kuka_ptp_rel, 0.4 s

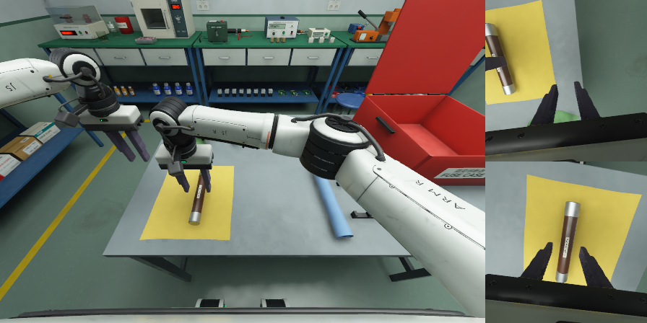R joints 82 -14 -87 63 -99 91 -103, 431 143 862, 0 0 -100, 0 100 0, 58. L joints 101 54 -101 88 -84 89 -146, 506 332 926, 0 0 -100, 0 100 0, 36. Torso joints 332. Base. Head 0 48. Camera 149 0 1300, 67 0 -74, 0 -100 0

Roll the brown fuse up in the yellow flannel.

R: PTP_REL {A1 -1.22, A2 5.99, A3 -0.27, A4 13.74, A5 -0.74, A6 0.86, A7 7.63}
R: GRIP(48.0)
L: PTP_REL {A1 -1.55, A2 -6.12, A3 0.67, A4 0.30, A5 -0.11, A6 -1.25, A7 6.41}
